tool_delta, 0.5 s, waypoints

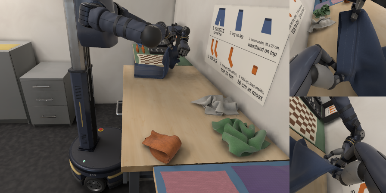R 191 272 1302, 46 86 23, 17 -35 92, 0, tips 13 37 125, 17 52 126, 6 45 63, -10 43 56, -22 42 51. L 258 364 1383, -33 94 -13, -21 6 98, 0, tips 14 -36 125, 17 -52 126, 7 -45 63, -10 -43 56, -22 -41 51. Base. Camera 624, 2 45 89, 100 -4 0

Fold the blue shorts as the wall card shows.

R500492500501498503500t506532486i506468483m500500500r499500500l501499501 L523536466510482471500t505468485i506531483m500500501r500500500l501501501 B500500499
